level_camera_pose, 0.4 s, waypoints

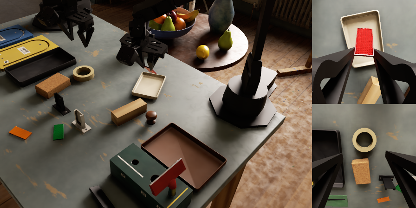R -235 498 881, 3 100 4, 79 0 -62, 66. L -4 550 821, 12 98 17, 87 -2 -49, 27. Camera 641, 3 65 76, 100 -5 0
R441625470503600504579500438066 L499638455512598517587498451027

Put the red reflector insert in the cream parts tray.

L500638456512598517587498451025
